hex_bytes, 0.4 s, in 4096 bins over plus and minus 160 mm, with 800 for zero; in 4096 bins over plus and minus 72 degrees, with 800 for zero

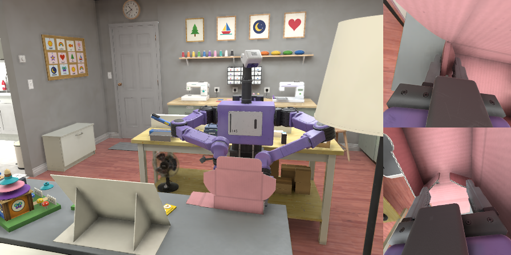R 121 611 1218, 0 100 -1, -25 -1 -97, 77. L 302 649 1134, -17 77 -61, -97 -1 26, 27. Base. Camera 1465, -1 25 97, 100 2 0

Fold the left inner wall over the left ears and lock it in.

8008008008008008002BF7F67F2803804809800D77800800800
